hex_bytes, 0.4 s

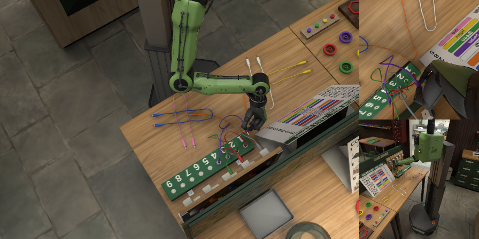R 172 1560 546, -47 49 -73, 58 80 16, 1, tips 18 36 106, 19 58 108, 7 45 63, -10 43 55. Base. Camera 2512, -5 93 36, 100 6 0

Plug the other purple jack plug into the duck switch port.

5A96DDB939EC6694A8FFE800800800800800800800800800800800800800800800
